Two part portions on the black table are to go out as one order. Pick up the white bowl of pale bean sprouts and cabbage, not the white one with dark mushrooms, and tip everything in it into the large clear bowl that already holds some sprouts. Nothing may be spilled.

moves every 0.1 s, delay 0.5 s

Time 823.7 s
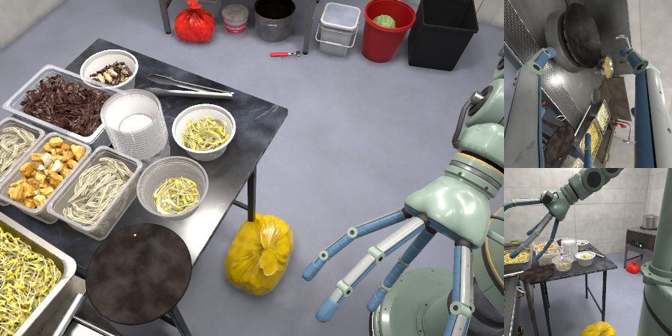C556 R537627281448554434415467540182t500400692i595469692m559581692r441581692l405469692e604548362

hold
R499500502
R494502509502502500500
R485506522504505500500
R475509537507509500500e498496502
R467511554509512500500e497494504
R463512568511515500500e497494506
R463513581514517499500e496492506
R466512593515519497500
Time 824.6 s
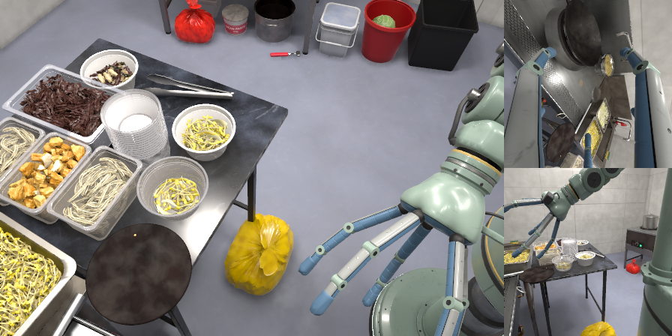C556 R535628284447556436415466542182t500400692i595469692m559581692r441581692l405469692e604548362

R471509601515520496500
R480506602514520495500e493485502
R488502601513520493500e492482500
R495499594510519493500e492484501
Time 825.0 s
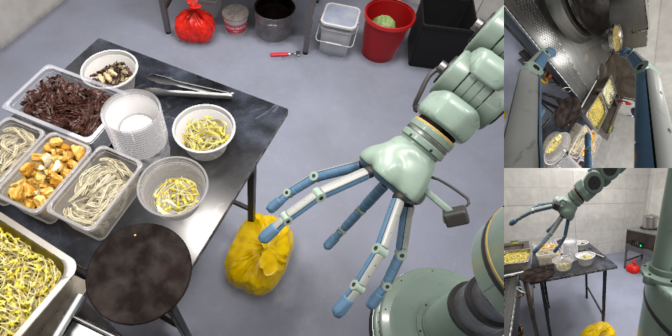C556 R521634310437563455423461551182t500400692i595469692m559581692r441581692l405469692e603549367

R501498585507517493500e492488504
R504496573504515493500e492490505
R505494561501513494500e493491506
R503491550499510497500e494492507
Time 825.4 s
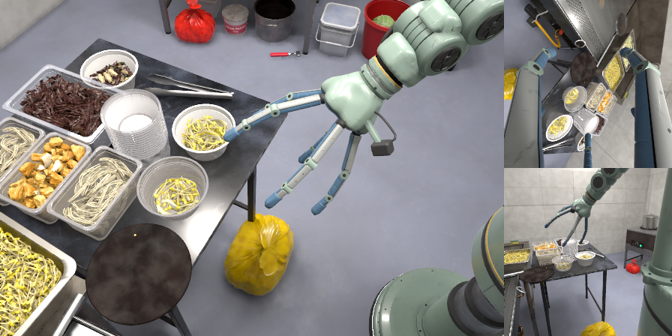C556 R511639353434574485435455561182t500400692i595469692m559581692r441581692l405469692e602548374

R501490539498507498500e495495508
R497488531497505500500e496497509
R494486524496503503500e498498510
R491483519495501505500e499498510
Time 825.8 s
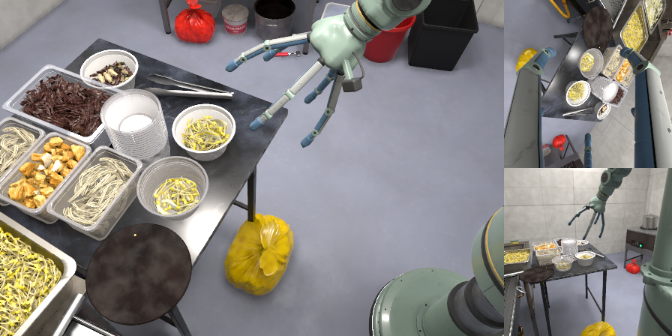C556 R512639389441581503445457572182t500400692i595469692m559581692r441581692l405469692e600544380

R490482514496499505500e499499510
R489484510497498506500e500500509
R490485507497498506500e501500508
R491486506498499505500
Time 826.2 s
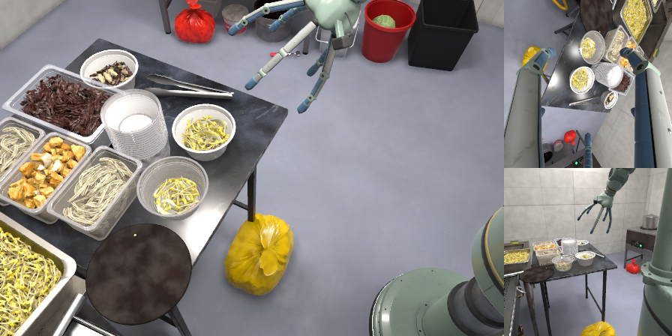C556 R512634405443582504451462579182t500400692i595469692m559581692r441581692l405469692e598542385

R493490504499499504500
R497495501
R499498500
hold
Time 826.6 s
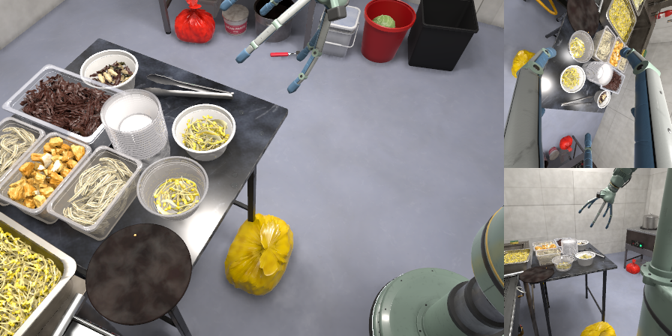C556 R507627410437578498453463580182t500400692i595469692m559581692r441581692l405469692e598542389

hold
hold
hold
R500503500e500503500
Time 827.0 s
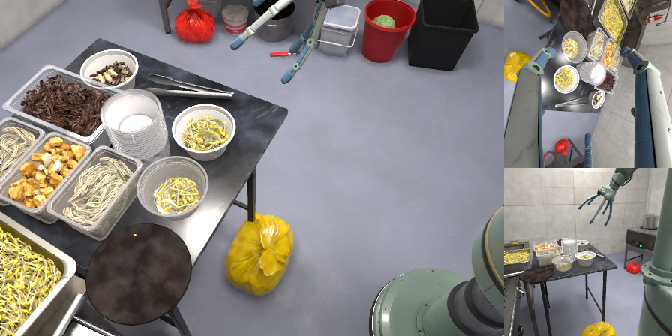C556 R505623411434575496453462580182t500400692i595469692m559581692r441581692l405469692e598542391

R500508500e500508500
R500514500e500514500
R500518500e500518500
R500522500e500521501
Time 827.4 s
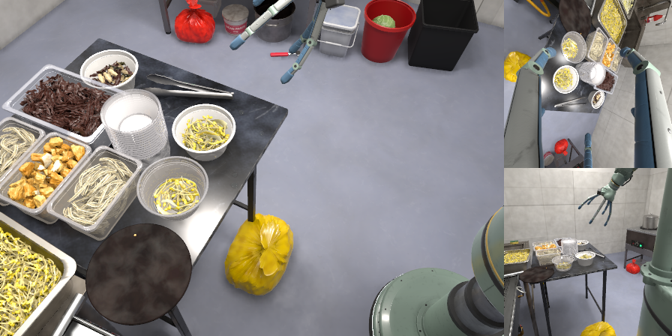C556 R504623411434575496453462580182t500400692i595469692m559581692r441581692l405469692e598542391

R500525500e499522502
R500522500e499520501
R501519501e500519500
R501519501e500520500
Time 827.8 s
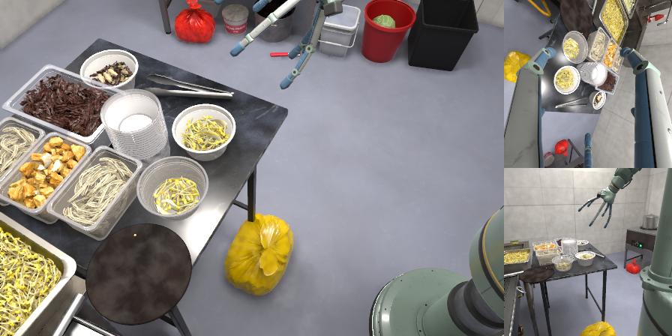C556 R504627411434575496453462580182t500400692i595469692m559581692r441581692l405469692e598545391

R500521500e500521500
R499521500e499521500
R500520500e499520500
R500519500e500519500
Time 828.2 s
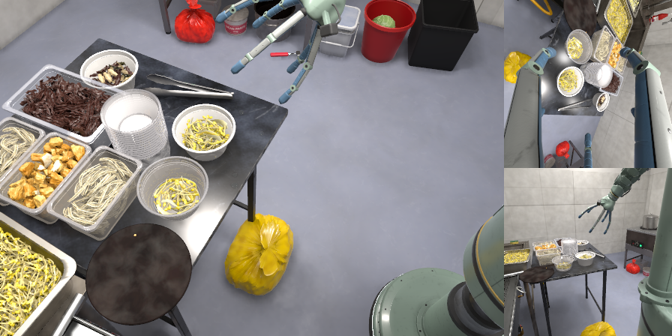C556 R504637411434575496453462580182t500400692i595469692m559581692r441581692l405469692e598554391

R500518500e500519500
R500520500e500520500
R500520500e500520500
R500519500e500519500
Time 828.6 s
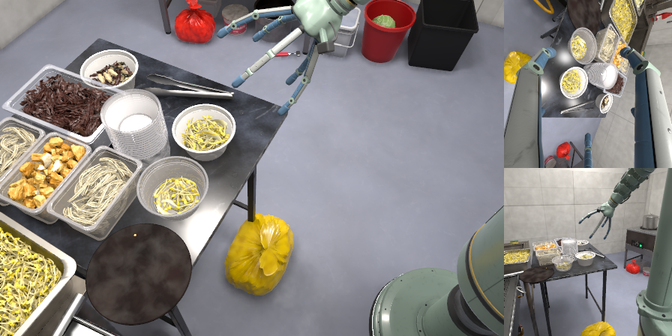C556 R504646411434575496453462580182t500400692i595469692m559581692r441581692l405469692e598563391

R500519500e500519500
R500519501e500519500
R500519500e500519500
R500518500e500519500
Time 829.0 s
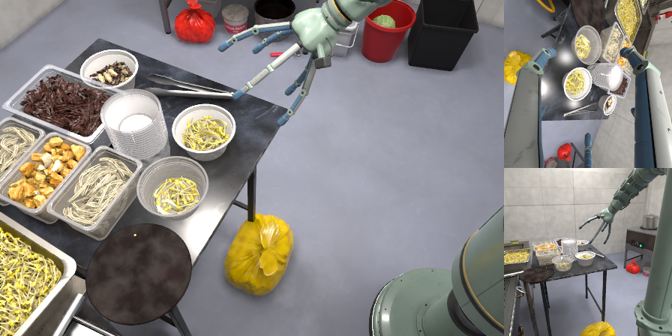C556 R505654411434575496453462580182t500400692i595469692m559581692r441581692l405469692e598571391

R500520499e500520500
R500520500e500520500
R500520500e500520500
R500518500e500519500
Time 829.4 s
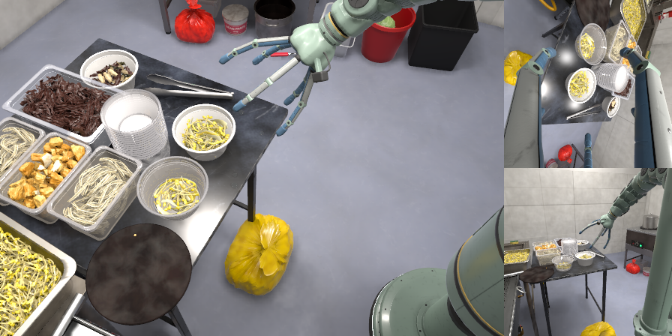C556 R504662411434575496453462580182t500400692i595469692m559581692r441581692l405469692e598579391

R500515500e500517499
R500510500e500513498
R500505500e500507499
Re500502500
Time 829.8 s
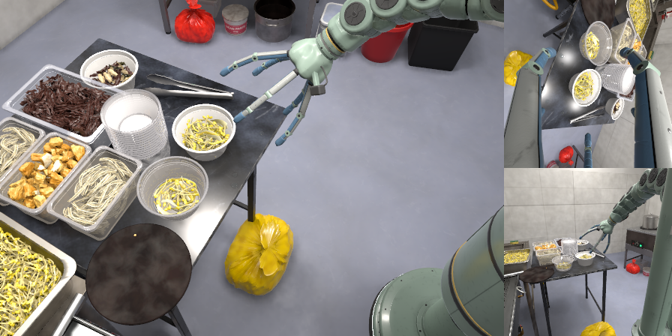C556 R504670411434575496453462580182t500400692i595469692m559581692r441581692l405469692e598588391

hold
hold
hold
R496505499t500502500i499500500m499499500r501499500l501500500
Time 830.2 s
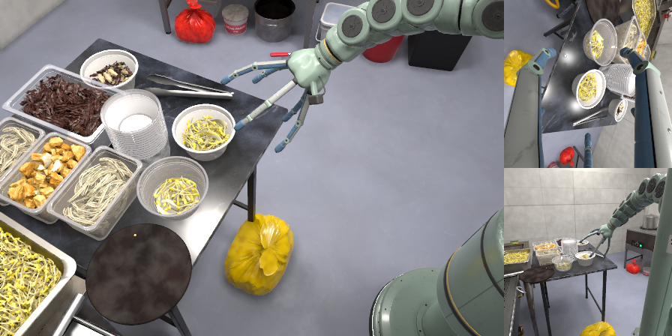C556 R504676411434575496453462580182t500400692i595469692m559581692r441581692l405469692e598595391

R492509497t500507500i493502500m496494500r504494500l507502500
R487513496t500512500i489504500m493491500r507491500l511504500
R484514495t500511500i489503500m493491500r507491500l511503500
R483517495t500508500i490503500m494491500r506491500l510503500
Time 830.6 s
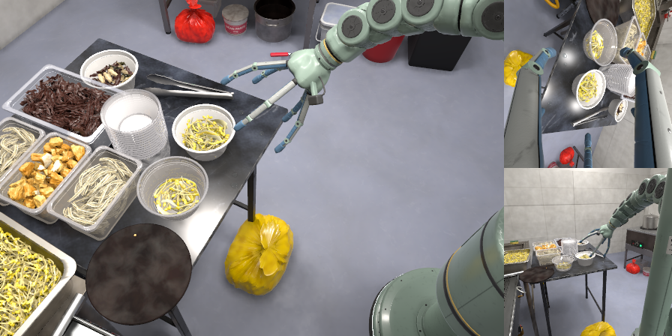C556 R504676411434575496453462580182t500400692i595469692m559581692r441581692l405469692e598595391

R483517495500500501500t500505500i489503500m494491500r506491500l511503500
R484516495t500505500i490503500m494491500r506491500l510503500
R484516495t500506500i490503500m494491500r506491500l510503500
R485518495t500507500i489503500m493491500r507491500l511503500
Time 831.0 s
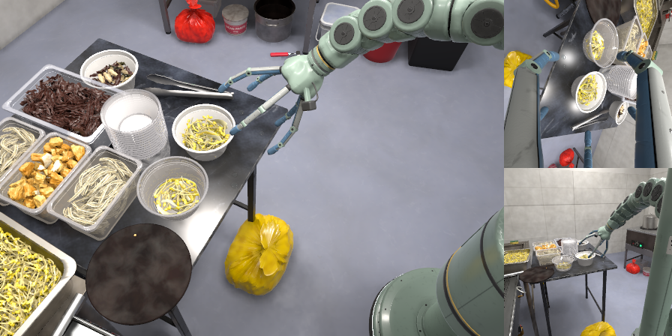C556 R501680410434575496453463580172t500408692i588472692m554575692r446575692l412472692e595598391

R485519496t500508500i489503500m493491500r507491500l511503500
R485517496t500509500i489503500m493491500r507491500l511503500
R485518497t500509500i489504500m493491500r507491500l511504500
R486519498t500509500i489504500m493491500r507491500l511504500
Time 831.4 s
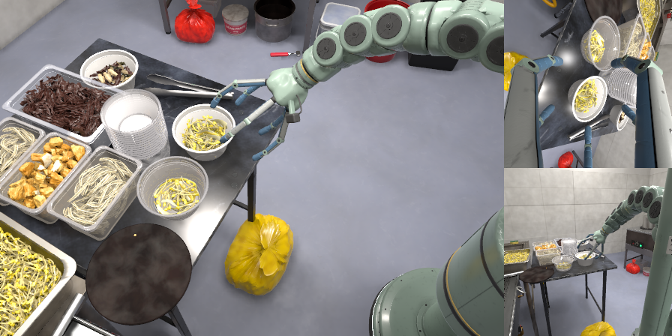C556 R493687408433575496453463580143t500419692i573476692m545562692r455562692l427476692e588604390

R488519499t500509500i489504500m493490500r507490500l511504500
R490517500t500510500i489504500m493490500r507490500l511504500
R491518502t500510500i489504500m493490500r507490500l511504500
R492516503t500510500i488504500m493490500r507490500l512504500
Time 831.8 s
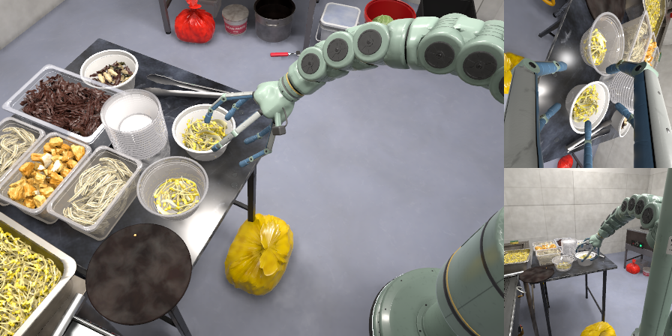C556 R487695406434575496453463580117t500430692i559481692m536550692r464550692l441481692e581611389

R493514503500500501500t500512500i488504500m493490500r507490500l512504500
R495514503t500512500i495502500m497495500r503495500l505502500
R496516504t500512500i495502500m497495500r503495500l505502500
R497513504t500513500i497501500l503501500
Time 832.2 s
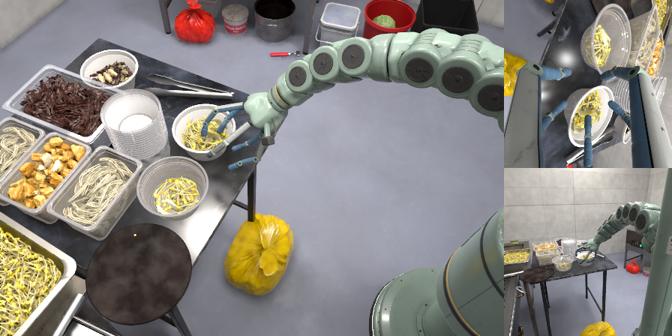C556 R482703406434575496453463580088t500442692i545485692m527538692r473538692l455485692e576618389

R497508503t500504499i492503498m495493498r505493498l508503498
R498503502t500513496i477507493m486481493r514481493l523507493
Rt500503499i498501499m499498499r501498499l502501499
Rt500510498i493502498m496494498r504494498l507502498
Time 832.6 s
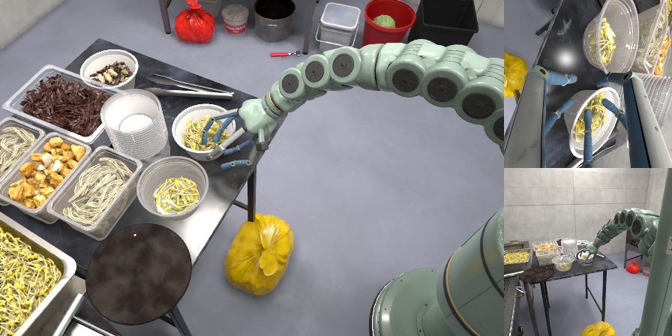C556 R479709407433574495453463580062t500457692i533489692m520528692r480528692l467489692e573625390

R500500500t500497502i513496504m508512504r492512504l486496504
Rl491497503
Rt500497502i503499503m502503503r498503503l497499503
Rt500503501
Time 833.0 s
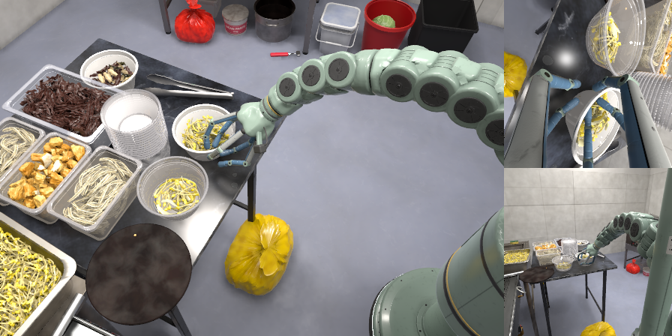C556 R478713408433574495453463580030t500471689i517494688m510514688r490514688l482494688e571629391

Rt500504500i495502500m497496500r503496500l505502500
Rt500505500i494502500m496495500r503495500l506502500
Rt500505500i494502500m497495500r503495500l506502500
Rt500505500i495502500m497495500r503496500l506502500
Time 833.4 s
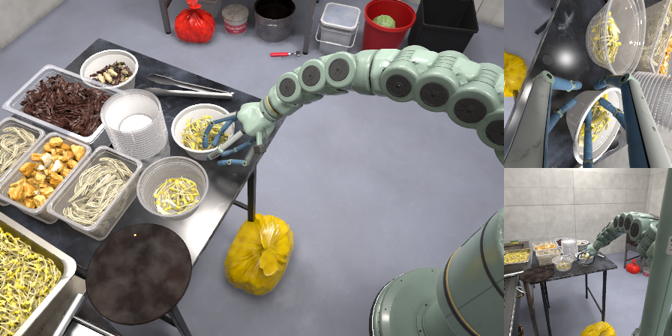C556 R478713408433574496453463580047t500470691i528491691m517524691r483523691l472491691e571629391

Rt500505500i494502500m496495500r503495500l506502500
Rt500505500i494502500m497495500r503495500l506502500
Rt500505500i494502500m497495500r503495500l506502500
Rt500505500i494502499m496495499r503495499l506502499
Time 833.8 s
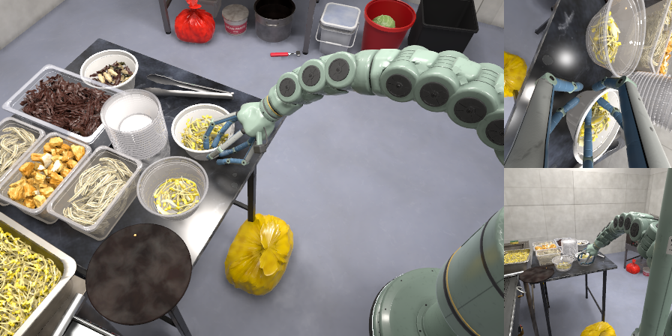C556 R478713408433574496453463580034t500475691i521493692m513518692r487518692l479493692e571629391

Rt500505500i494502499m496495499r503495499l506502499
Rt500505500i495502500m499499500r503496500l506502499
Rt500505500i496501500r503496500l506502499
Rt500505500i501500500r503496500l507502499
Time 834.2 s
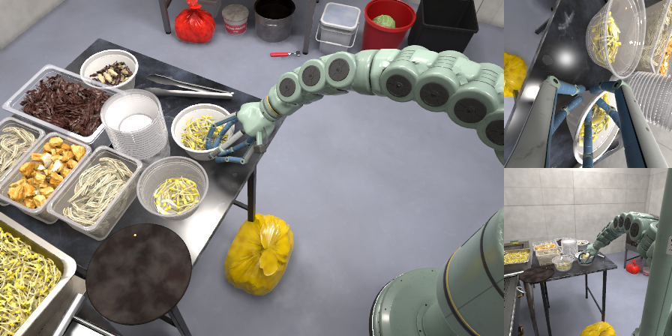C556 R478713408433574496453463580020t500482691i514496692m509512692r491513692l486495692e571629391

Rt500505500r500499499l507502499
Rt500506500l508502499
Rt500506499l509503498
R501496501t500507499l509503498
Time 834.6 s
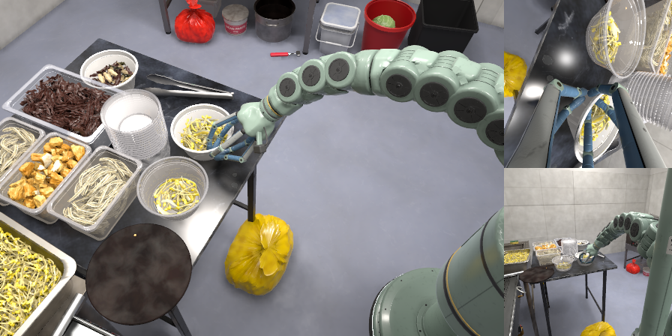C556 R478713408433574496453463580011t500488691i508497691m507510692r494509692l489496692e571629391

R503492502t500508499i499500500l510503498
R505485503501500499500t500508499m499499499
R506478503t500508497i494502498m495493497r504494498l512504495
R505471498498501500500t500518491i479507491m486481490r514481491l526508487
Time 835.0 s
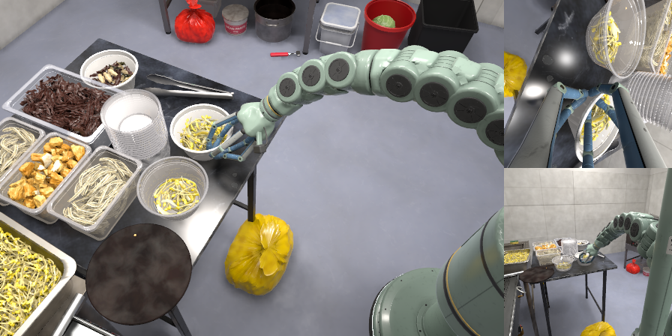C556 R478713408433574496453463580009t500492693i509497692m508511692r493509692l492497694e571629391

R504469492496503501500t500529484i465511481m476468480r523468480l541513475
R501471484494504502500t500536478i456514471m472461471r529461470l552517464
R499472479493505502500i456514471m473463472
R498475476492506501500
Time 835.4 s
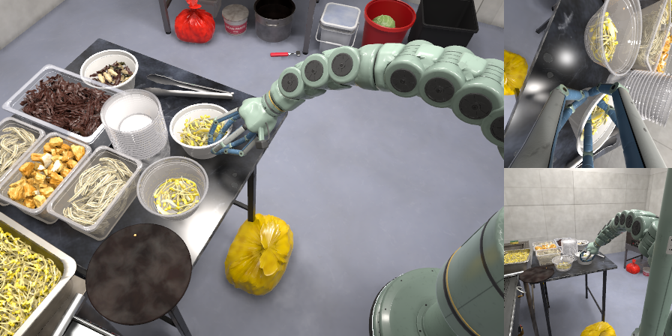C556 R479708409434575496453462580009t500494694i509497692m508512693r492510692l493498695e572626391

R497475475492506502500i457514472
R496476474492506502500
R496479474492506502500
R496482476492505502500
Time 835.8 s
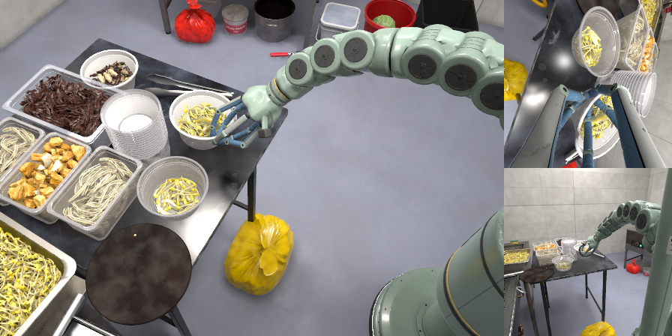C556 R480695404432573494457467584000t500498691i506498691m505506691r495507691l494498694e576616389

R496483480493504502500
R497486486495504502500
R497491489497503501500
R499496493
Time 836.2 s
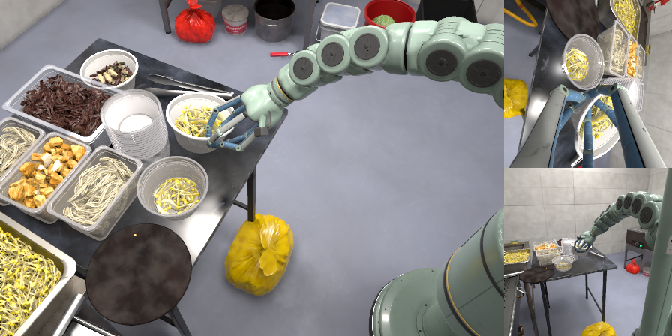C556 R479685394429570493467476591000t500498691i506498691m505506690r495506691l494498694e579608383

hold
hold
R500500501
hold
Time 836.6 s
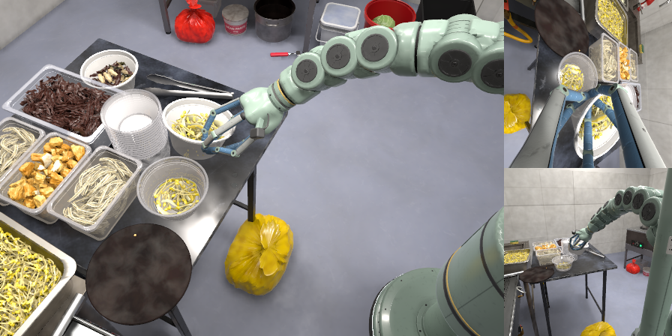C556 R477679386427568491473483595000t500498691i506498691m504506690r495506691l494498694e580604377

hold
hold
hold
hold
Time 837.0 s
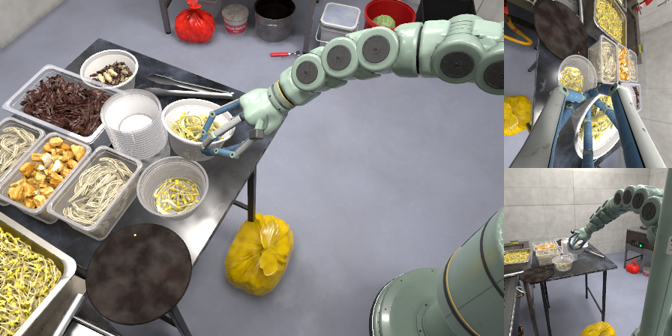C556 R477678384427568491474485595000t500498691i506498691m505506690r495506691l494498694e580603376

hold
hold
hold
hold
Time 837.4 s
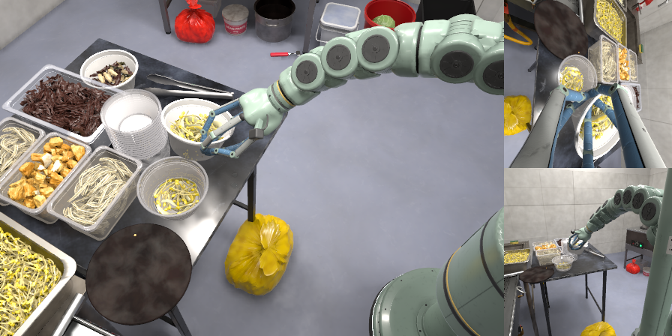C556 R477678385427568491474485595000t500498691i506498691m505506690r495507691l494498694e580603376

hold
hold
hold
hold
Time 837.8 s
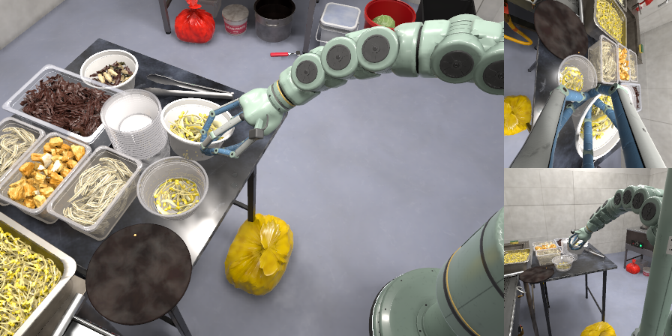C556 R477678385427568491474485595000t500498691i506498691m505506690r495507691l494498694e580603376

R498497494497499500500
R495495487493498499500
R491493480489497497500
R489491475486495497500
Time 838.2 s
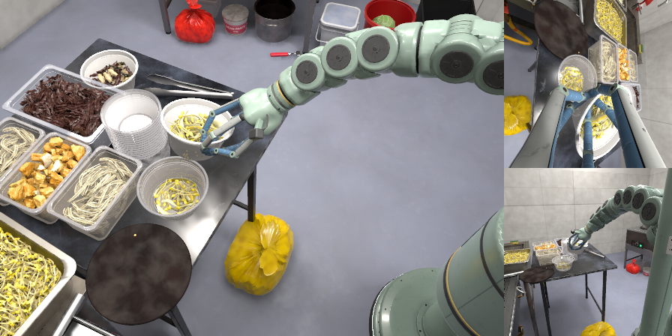C556 R477678385427568491474485595000t500498691i506498691m505506691r495507691l494498694e580603376

R487491471484495497500
R486492469484496498500
R483494467485497499500
R482495466485498500500
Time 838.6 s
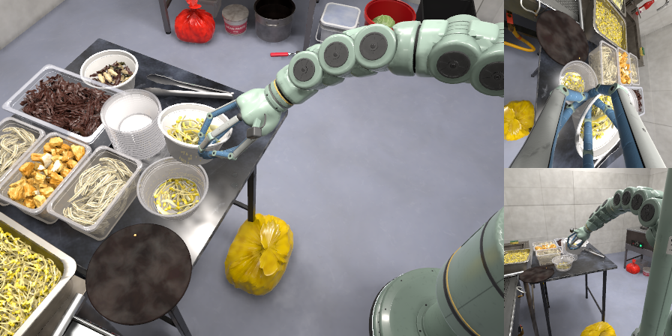C556 R476677380428568485472492596000t500498691i506498691m505506690r495507691l494498694e579603377

R480500464486499500500
R479500465487500502500
R481505469486501503500
R482503478484503504500
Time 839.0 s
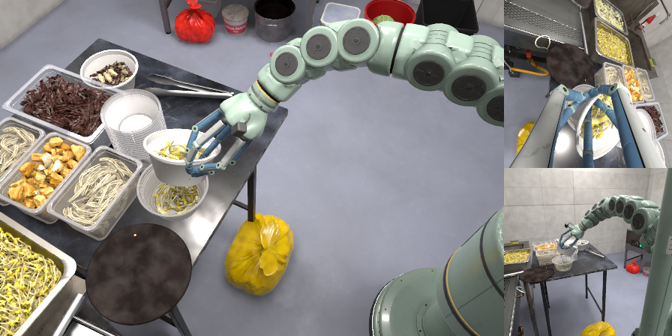C556 R470673367433566466466514593000t500498691i506498691m505506691r495507691l494498694e572609378

R487502489482503504500
R492501499481503503500
R496499507482503503500
R499498510484502502500
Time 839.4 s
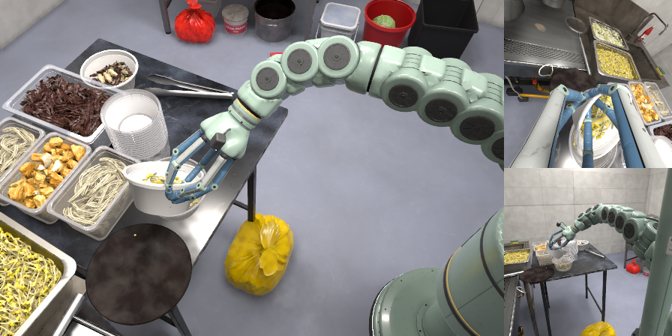C556 R462673351434558452465533588000t500498691i506498691m505506690r495507691l494498694e565618376

R500499512485501501500
R500498512486501501500
R501497511487501501500
R501498512488502501500
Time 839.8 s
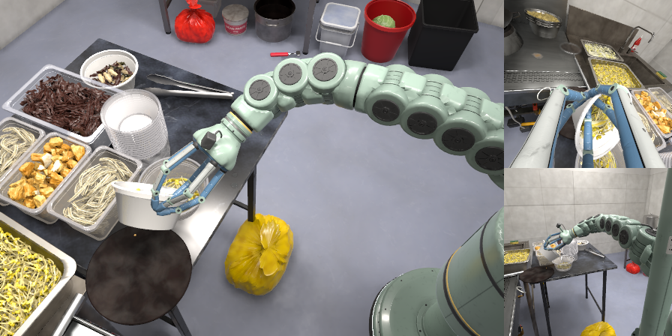C556 R457672347430542442467553578000t500498691i506498691m505506690r495507691l494498694e562628377

R500498512488502501500
R500497510488501502500
R501499510488501502500
R501499509488502502500
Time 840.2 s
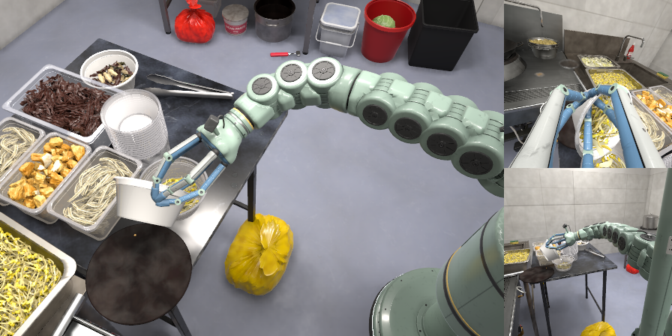C556 R457670351428528436468568566000t500498691i506498691m505506690r495507691l494498694e562638383

R500498508488503502500
R500498508488502502500
R500499509488502502500
R500499511489503502500
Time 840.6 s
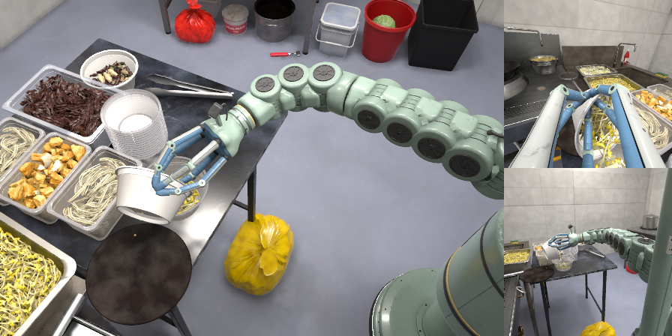C556 R457669356426515434469579553000t500498691i506498691m505506690r495507691l494498694e562646387

R501499511489503502500
R502499511488503502500
R503498512488503503500
R503496513488503503500
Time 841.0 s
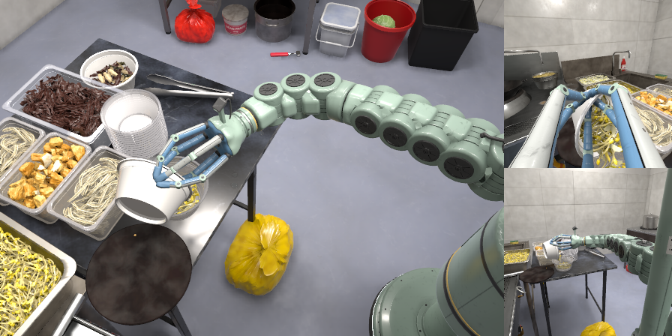C556 R457667359424502435468586540000t500498691i506498691m505506690r495507691l494498694e563653390

R504494516487502503500
R506491520486502503500
R507490522486503503500
R507489520488503503500
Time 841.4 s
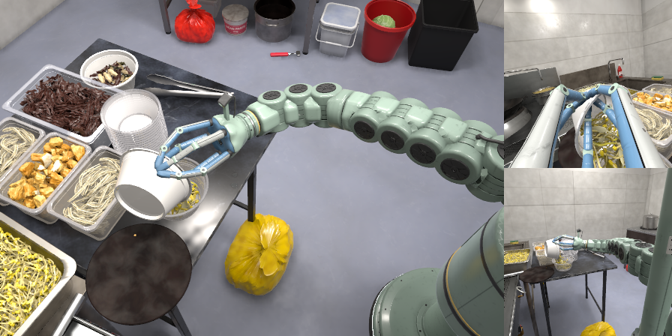C556 R457666365421489440467591526000t500498691i506498691m505506690r495507691l494498694e564658391

R505491514491502503500
R503493510494501502500
R502497504
hold
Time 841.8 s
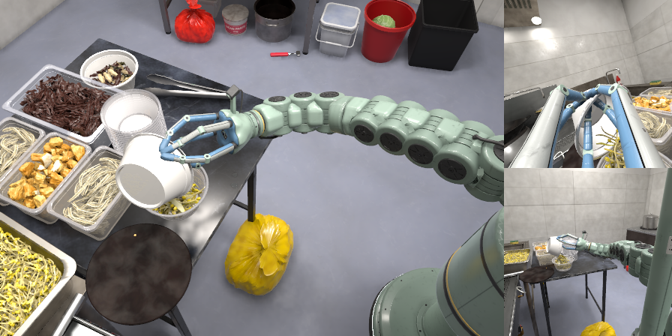C556 R459662373420474446464593509000t500498691i506498691m505506690r495507691l494498694e565663393

R500500500
hold
hold
hold
